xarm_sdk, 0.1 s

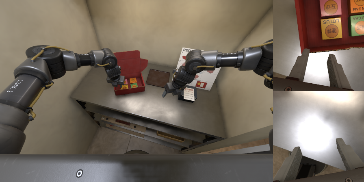R 508 -212 1013, 10 13 -99, 26 -96 -10, 64. L 610 135 981, 25 1 -97, -14 -99 -5, 34. Base. Head 0 54. Camera 123 0 1593, 58 0 -81, 0 -100 0
right.set_servo_cartesian([508.1, -212.2, 1013.3, -174.4, -7.3, 14.5])
right.set_gripper_position(498)
left.set_servo_cartesian([609.7, 134.6, 981.0, -177.0, -14.4, -8.8])
left.set_gripper_position(264)
base.move(0.0, 0.0, 0.0)
head.move(0.0, 54.5)

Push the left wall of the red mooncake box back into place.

right.set_servo_cartesian([508.1, -212.4, 1013.3, -174.4, -7.3, 14.5])
left.set_servo_cartesian([633.7, 162.0, 972.7, -177.9, -17.0, 0.8])
head.move(0.1, 54.4)
